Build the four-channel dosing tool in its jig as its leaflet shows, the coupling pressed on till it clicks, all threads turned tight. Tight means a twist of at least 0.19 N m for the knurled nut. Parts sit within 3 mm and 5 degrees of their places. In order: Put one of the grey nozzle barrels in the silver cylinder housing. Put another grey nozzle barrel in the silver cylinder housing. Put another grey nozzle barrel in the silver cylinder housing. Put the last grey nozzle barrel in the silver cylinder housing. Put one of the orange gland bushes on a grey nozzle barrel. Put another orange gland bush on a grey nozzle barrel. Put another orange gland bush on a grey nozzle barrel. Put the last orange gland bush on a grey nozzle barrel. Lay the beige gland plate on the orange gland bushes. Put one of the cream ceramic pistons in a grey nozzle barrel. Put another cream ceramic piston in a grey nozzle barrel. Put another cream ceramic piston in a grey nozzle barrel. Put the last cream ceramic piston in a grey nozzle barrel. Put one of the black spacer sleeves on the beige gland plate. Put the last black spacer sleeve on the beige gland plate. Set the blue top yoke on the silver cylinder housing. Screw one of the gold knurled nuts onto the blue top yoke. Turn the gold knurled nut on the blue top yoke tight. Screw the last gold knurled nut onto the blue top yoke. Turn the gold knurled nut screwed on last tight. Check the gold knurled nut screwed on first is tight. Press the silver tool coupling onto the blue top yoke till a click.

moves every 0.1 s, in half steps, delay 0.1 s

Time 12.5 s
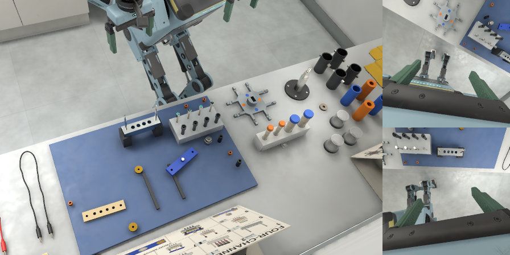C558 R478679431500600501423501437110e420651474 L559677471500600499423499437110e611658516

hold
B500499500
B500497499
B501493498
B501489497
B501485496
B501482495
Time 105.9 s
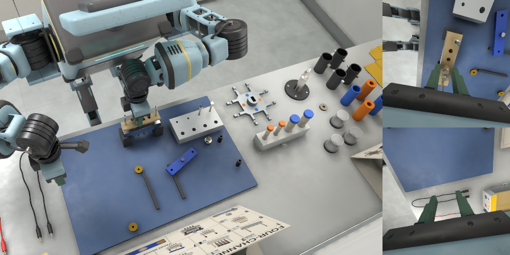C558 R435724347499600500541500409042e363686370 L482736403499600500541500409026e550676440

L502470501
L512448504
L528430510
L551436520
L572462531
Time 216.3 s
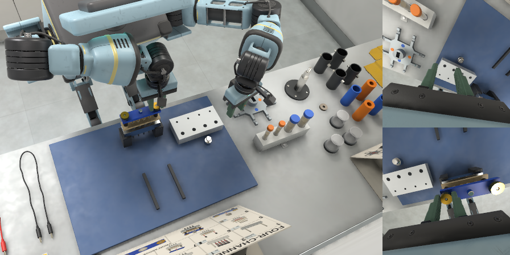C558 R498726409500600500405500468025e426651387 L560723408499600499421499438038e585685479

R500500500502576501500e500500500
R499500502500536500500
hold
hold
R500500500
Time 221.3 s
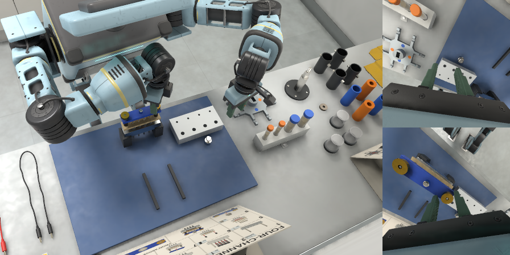C558 R498725409499600500516500599035e433687370 L560723408499600499421499438038e585686479

R500502500500476500500
hold
hold
R500500500500500500465
hold
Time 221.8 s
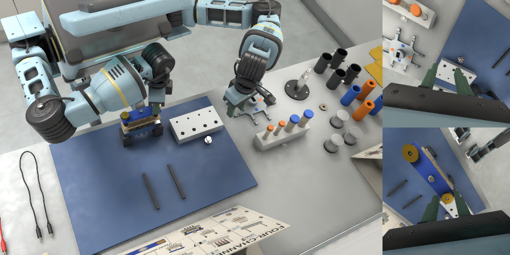C558 R498725409499600500496500600033e433687369 L560723408499600499421499438038e585686479

hold
hold
R500500500500508500500
R500500500500548500500
R500500500500588500500e492478503
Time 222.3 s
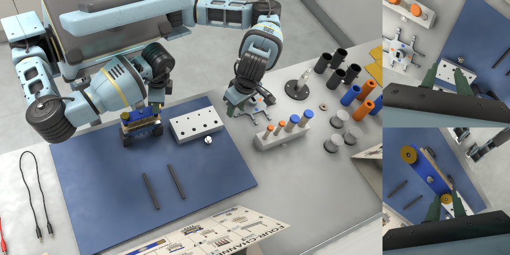C558 R498725409499600500502500600025e433687370 L560723408499600499421499438038e585686479

R500500500500608500500
R500500500500606500500
R498500499501568498500
hold
R498500499500504500500
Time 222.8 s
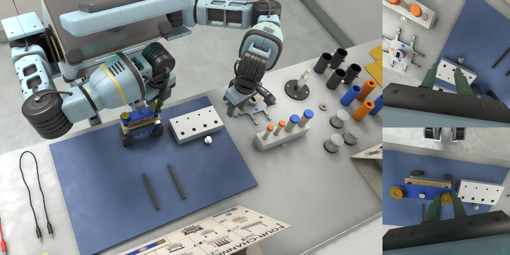C558 R498725410499600500572500570025e432683370 L560723408499600499421499438038e585686479

hold
hold
R498500499500546500500e495486502
R498500499500592500500
R498500499500612500500e490470506
R499500497500606500500
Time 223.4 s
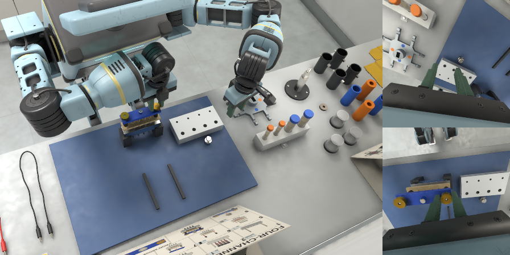C558 R498725410499600500590500543025e431681371 L560723408499600499421499438038e585685479

R499500497500568500500
R499500497500526500500
hold
hold
R498502499500546500500e493482505
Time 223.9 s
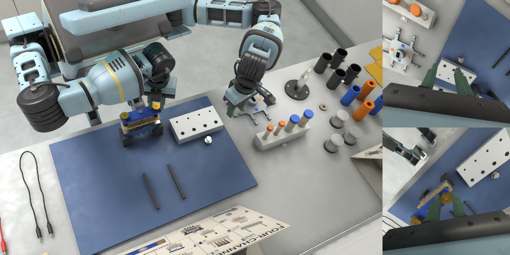C558 R498725410499600501600501493025e430677372 L560723408499600499421499438038e585685479

R498502499500594500500
R497500496500612500500
R497500496500606500500e492468511
R496500498499568502500
R496500498499526502500
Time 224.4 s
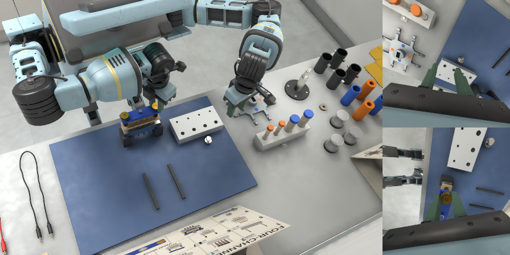C558 R498725410500600501571501429025e428671373 L560723408499600499421499438038e585685479

hold
hold
R496502498499548502500
R496502498499594502500e495472513
R496500498499612502500
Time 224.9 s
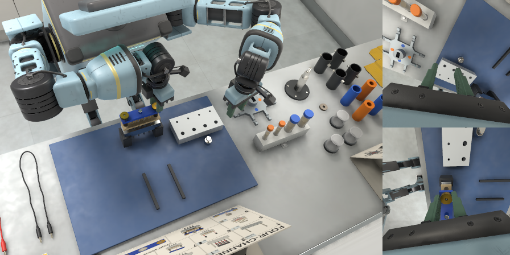C558 R498725409500600501552500414025e428669374 L560723408499600499421499438038e585685479

R496500500499606502500e494466520
R499500502500568500500
hold
hold
hold
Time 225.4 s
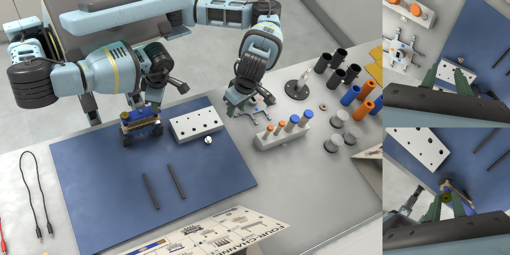C558 R497726409500600500484500401024e427663378 L560723408499600499421499438038e585685479

R500498500500548500500e497484510
R500498500502594501500e496468520
R500498500500612500500
R500498500500606500500e495464527
R500498500500568500500
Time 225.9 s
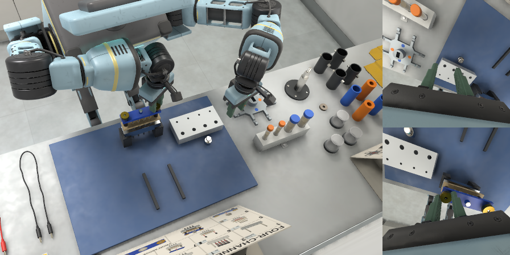C558 R497726409499600500436500423024e426658381 L560723408499600499421499438038e585685479

R500498500500528500500
hold
hold
hold
hold
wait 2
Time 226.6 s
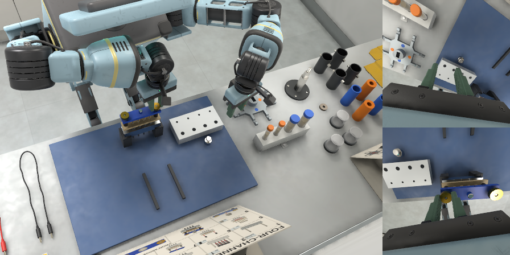C558 R497726409499600500416500446024e426655383 L560723408499600499421499438038e585685479

hold
R500496500500544500500
R500496500500586500500
R500496500500602500500e498482517
R498498499500604500500e498496504
R498498499500580500500
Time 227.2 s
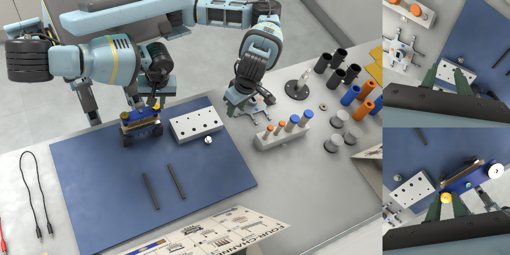C558 R498725409500600500400500500024e426652386 L560724408499600499421499438038e585685479

R498498499500540500500
hold
hold
R500498500499502502512
hold
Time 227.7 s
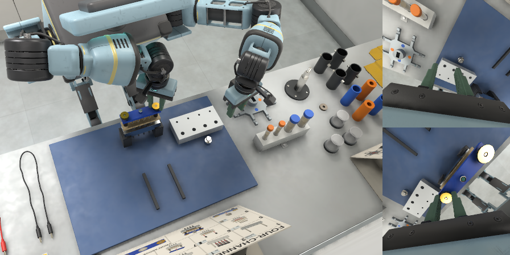C558 R498725409500600500403500526026e425652386 L560723408499600499421499438038e585685479

hold
hold
R498500499500490500500e499516484
R497500501500452500500e504558450
R500498500500412500500e513600428
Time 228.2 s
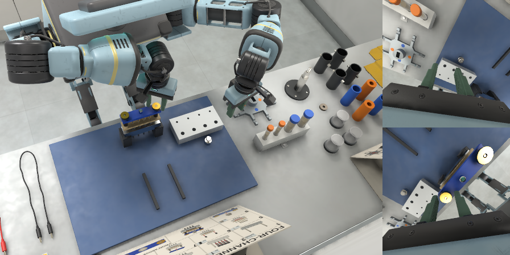C558 R497725409499600500402499520036e426653385 L560723408499600499421499438038e585685479

R502498496500396500500e518602440
R502496496500394500500
R500496500500394500500
R499496502500394500500
R500498500500394500500e505518494
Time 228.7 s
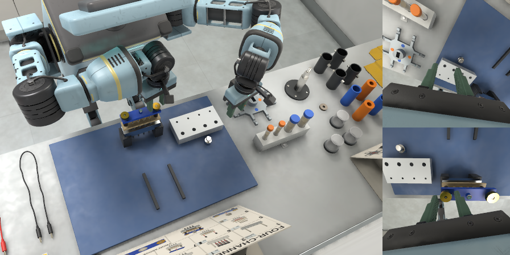C558 R498724409500600500428500431036e429673373 L560723408499600499421499438038e585685479

R500496500500392500500e504510497
R500496500500392500500
R500496500500392500500e507520495
R500496500500392500500
R500496500498392499500
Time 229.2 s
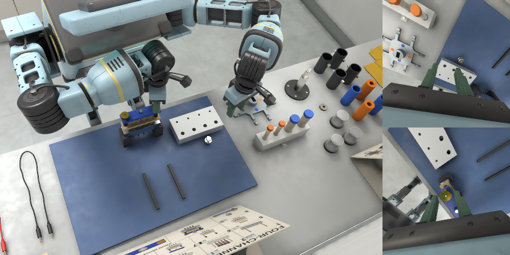C558 R498723409500600501519501402036e431678371 L560723408499600499421499438038e585685479

R500498500500394500500e511524497
R500496500500394500500
R500496500500392500500e505514498
R500498500500392500500e499494502
R500496500498392499500
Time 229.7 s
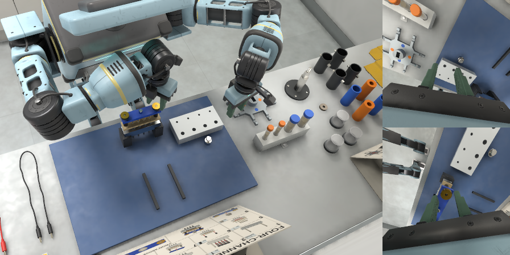C558 R497722409499600501593501463036e433684370 L560724408499600499421499438038e585685479

R500496500498392499500e500500500
R500498500500392500500e496488503
R496496498500404500500
R481496492500442500500e480490494
R462498482499480502500e456478488
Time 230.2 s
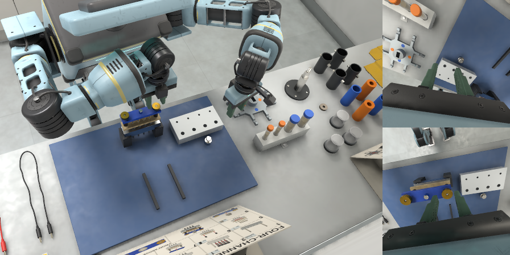C558 R497721409499600500586500551036e432683370 L560723408499600499421499438038e585685479

R438498472e434486479
R423500466500500500500e422504472
R418502463e411512471
R423506466e418510479
R449518477e447518485
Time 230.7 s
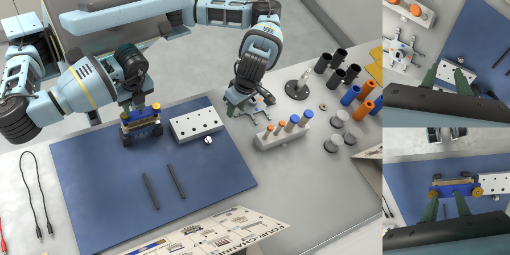C558 R479721401500600500584500555036e415681365 L560724407499600499421499438038e585685479

R476524490e475518491
R493518496
hold
hold
hold
hold
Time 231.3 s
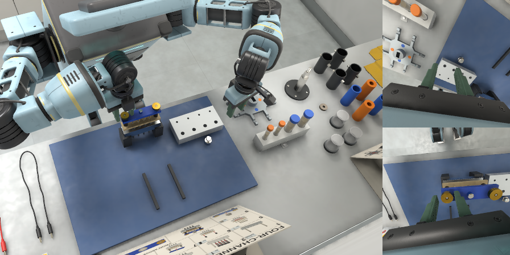C558 R474725399499600500584501555036e407684363 L560723408499600499421499438038e585685479

hold
hold
R502502501
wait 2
R500500500500500500464
hold
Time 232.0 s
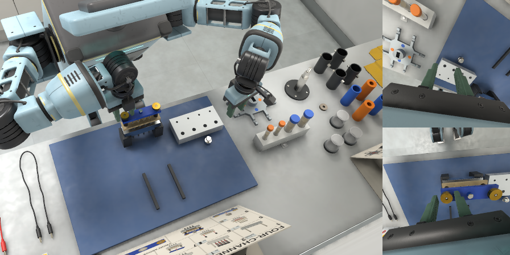C558 R474725399499600500584501554036e407684363 L560723408499600499421499438038e585685479

hold
hold
hold
R499500497500526500500
R498500499500566500500
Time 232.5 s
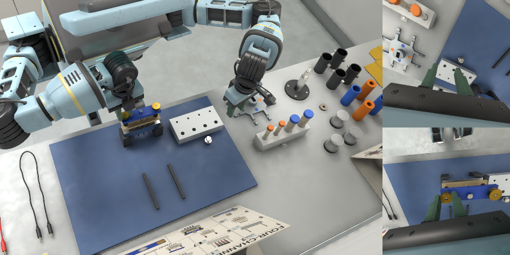C558 R474725399499600500585501553025e407684363 L560723408499600499421499438038e585685479

R498500499500594500500e490476506
R498500499500602500500
R499500497500604500500e491472509
R498500499499604502500
R498500499500606500500e494472511
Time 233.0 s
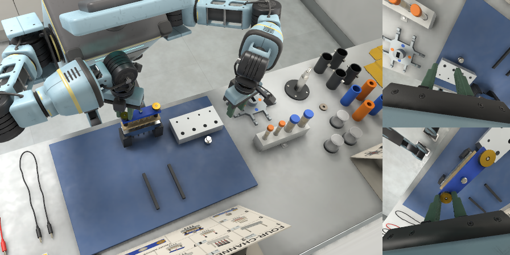C558 R474725399499600500596501472025e405679364 L560723408499600499421499438038e585685479

R498500499500604500500
R498500499500602500500e490472511
R499500502500602500500
R500500500500604500500
R500500500500602500500e500492504
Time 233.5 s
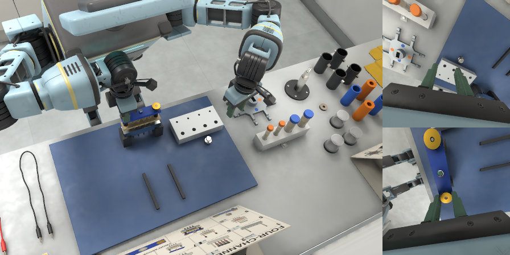C558 R474725399499600500534500406025e403672367 L560724408499600499421499438038e585685479

R500500500500576500500
R500500500500540500500
hold
hold
R500500500500548500500
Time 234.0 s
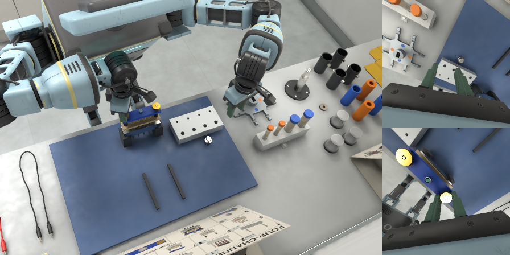C558 R474725399499600500491500400025e403671368 L560723408499600499421499438038e585685479

R502500501500594500500
R502500501500612500500e494468515
R500500500500606500500
R500500500500570500500
hold
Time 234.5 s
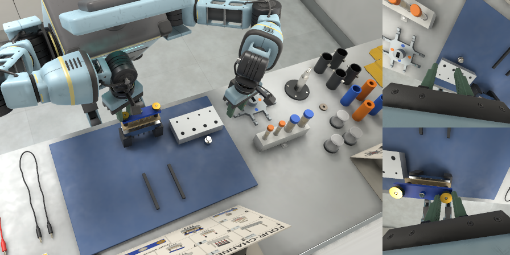C558 R474725399499600500423499436025e402665370 L560723408499600499421499438038e585685479

hold
hold
R500500500498548499500e496482512
R500500500498594499500
R500500500500612500500e494464524
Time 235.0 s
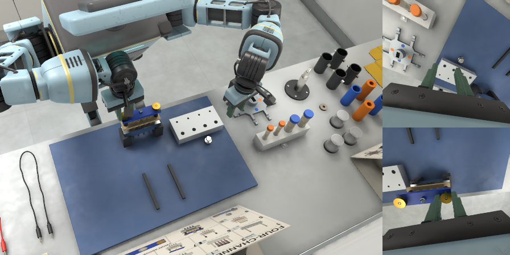C558 R474725399499600500409499459025e402663372 L560724408499600499421499438038e585685479

R500500500500608500500
R500500500500570500500
R500500500500526500500
hold
hold
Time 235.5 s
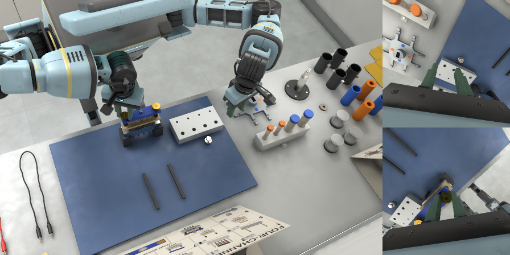C558 R474725399499600500402499518024e401657376 L560723408499600499421499438038e585685479

R498500499500502500514 L500500500500500500495
hold
hold
hold
hold
hold
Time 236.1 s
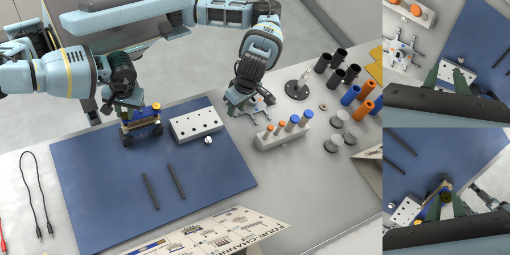C558 R474725399499600500402499518024e401657376 L560723408499600499421499438033e585685479

hold
hold
R500496500 L498504499
R500478500500494500500e497504496 L487518495500496500500
R496458498500488500500e494512490 L474538489501490498500
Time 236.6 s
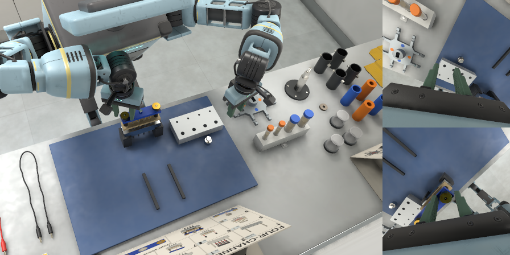C558 R474724399499600500402499519038e401657376 L560724407499600499422499438033e585686479

R487444491500478500500e484524483 L458562480501484498500
R475438482500468500500e478534477 L448580475500476500500
R459448470500464500500e465546472 L445588476500474500500
R445468459499464502500e454554471 L449586477500474500500
R437492456499464502500e442552476 L463574485500482500500
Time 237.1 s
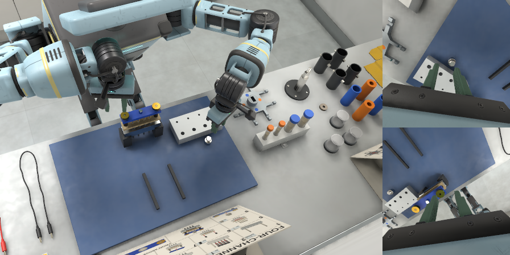C558 R467710394499600500400499493038e395664371 L548743402500600500435500424033e583691472

R435508457500464500500e435544486 L480552492499490502500
R436518459500464500500e431540493 L492528498
R436524457499464502500e431540498
R437524456499464502500e432534505 L500500500500500500500
R437524456500464500500e431532511
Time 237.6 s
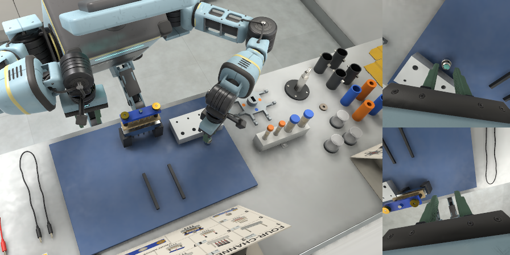C558 R450714382499600500408499460038e378677367 L544753401499600500440499420033e582695468

R436524457500464500500e432534514
R436526457499464502500
R438526458499464502500
R440526459500466500500
R449520464500474500500
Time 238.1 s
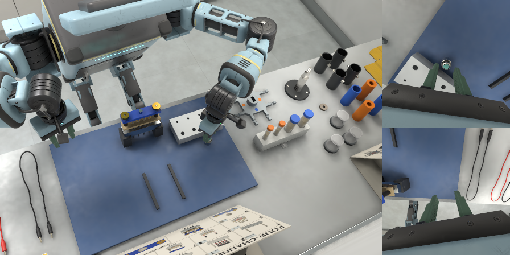C558 R433720371499600500426499432038e360687371 L544753401499600500440499420033e582695468

R460514472499482502500
R480508487499490502500
R495502497
hold
hold
L500512500
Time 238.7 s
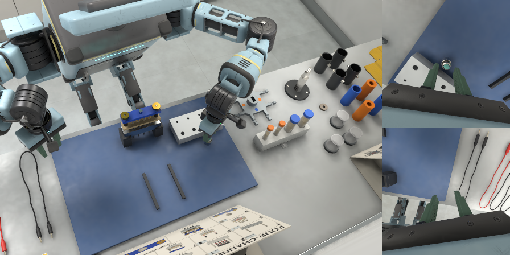C558 R426723366499600500435499424038e353692375 L544753401499600500440499420033e582695468

L501524498
L501528498
L501524498
L500514500
hold
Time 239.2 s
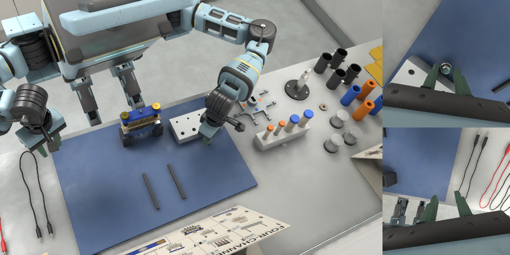C558 R426723366499600500435499424038e353692374 L544758400499600500440499420033e582698467

hold
L500500500500500500477
hold
hold
hold
L500496500500498500500
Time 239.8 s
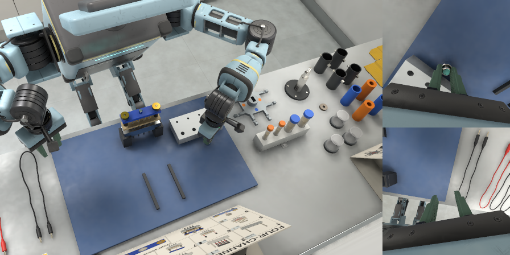C558 R426723366499600500435499424038e353692374 L544758400499600500440499420019e582698467

L497478501500494500500
L494454499500490500500
L483432498500480500500
L468420492500468500500
L451422490500462500500e476452474
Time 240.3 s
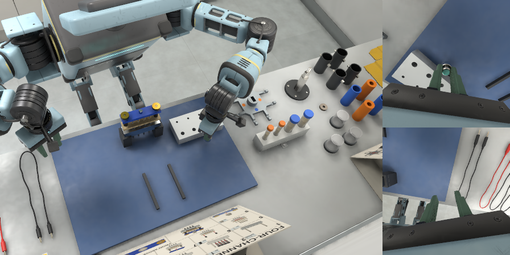C558 R426723366499600500435499424038e353692374 L542749400499600500448499415018e581694467

L437430487500462500500e469450468
L426442486500462500500
L421450488500464500500
L419452491500464500500
L416452496500462500500
